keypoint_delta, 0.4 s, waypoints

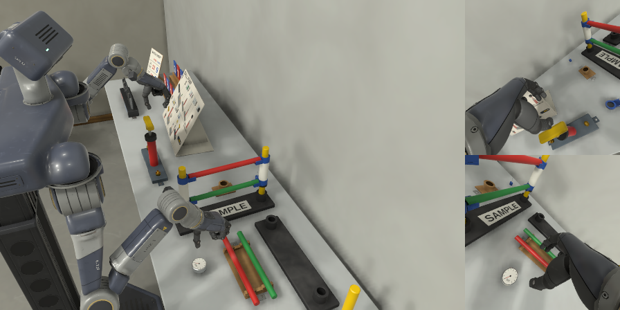R -51 852 734, 0 100 0, 84 0 54, 70, tips 15 4 125, 23 89 126, 6 90 125, -10 40 66, -22 39 59. L -284 668 1249, -1 100 0, -93 -1 -37, 46, tips 15 -16 124, 23 -77 126, 7 -77 125, -10 -40 66, -21 -39 59. Base. Camera 1012, 1 59 81, 100 -2 0

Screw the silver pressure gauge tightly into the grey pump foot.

R473553502506500497494500499t500499500i500501500m500497500r500501500l500500499 L500500500500500500500500500t500501500i500499500m500500500r500500500l500500499 B500500500
